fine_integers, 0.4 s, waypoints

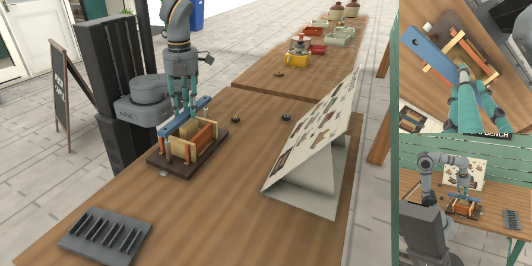R 322 -108 150, 1 -1 -100, -100 0 -1, 43. Base. Camera 745 -683 546, -45 69 -56, 85 52 -4
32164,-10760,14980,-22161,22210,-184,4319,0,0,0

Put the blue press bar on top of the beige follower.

32168,-10795,14138,-22162,22206,-211,3350,1,1,0
